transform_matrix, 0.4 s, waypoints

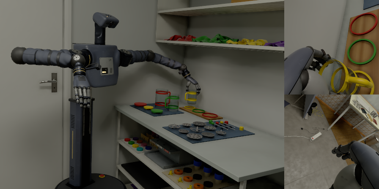R 399 -440 240, 0 0 -100, 87 -50 0, 96, tips 15 -12 123, 21 106 124, 4 106 125, -13 107 122, -28 104 102. L 352 786 144, 0 0 -100, -98 -18 0, 67, tips 15 -9 125, 21 -91 125, 4 -92 125, -12 -87 122, -28 -89 109. Base. Camera 1470 -1411 565, -59 79 -19, 80 60 5
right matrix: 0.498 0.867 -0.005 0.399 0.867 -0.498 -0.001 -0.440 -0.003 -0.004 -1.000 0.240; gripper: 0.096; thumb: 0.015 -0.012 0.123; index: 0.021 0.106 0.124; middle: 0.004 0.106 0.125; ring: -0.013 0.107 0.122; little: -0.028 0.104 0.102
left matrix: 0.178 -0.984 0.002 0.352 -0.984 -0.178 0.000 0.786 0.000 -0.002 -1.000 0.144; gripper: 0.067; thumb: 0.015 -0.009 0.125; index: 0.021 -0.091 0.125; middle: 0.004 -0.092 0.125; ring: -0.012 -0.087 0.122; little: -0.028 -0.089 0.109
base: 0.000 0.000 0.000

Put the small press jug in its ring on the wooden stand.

right matrix: 0.497 0.867 -0.004 0.399 0.867 -0.497 -0.001 -0.440 -0.003 -0.004 -1.000 0.240
left matrix: 0.179 -0.984 0.002 0.348 -0.984 -0.179 0.000 0.778 0.000 -0.002 -1.000 0.136; gripper: 0.053; thumb: 0.016 -0.028 0.123; index: 0.020 -0.080 0.126; middle: 0.004 -0.085 0.124
